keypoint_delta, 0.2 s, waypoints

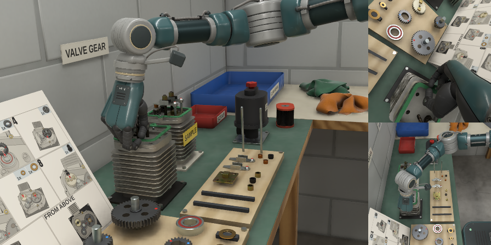R -108 281 840, 13 87 48, -42 48 -77, 0, tips 18 36 106, 19 54 108, 6 44 65, -10 43 58, -21 41 52. Base. Camera 1240, -1 28 96, 100 5 0

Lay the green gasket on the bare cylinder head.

R500505500499499500499499500t501505497i500498500m500500500r500500500l501499501
